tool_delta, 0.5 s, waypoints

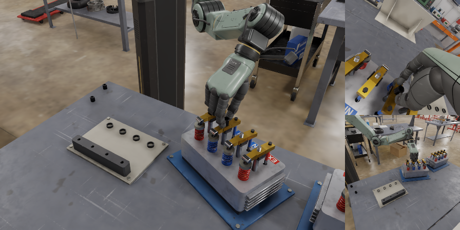R 138 507 645, -3 100 -2, -77 -3 -63, 9, tips 14 37 149, 27 75 150, 9 54 84, -13 51 74. Base. Camera 703, 0 61 79, 100 1 0

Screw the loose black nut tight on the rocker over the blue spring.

R500500500500500500491t498517499i502484498m500500499r500500499 B500500500
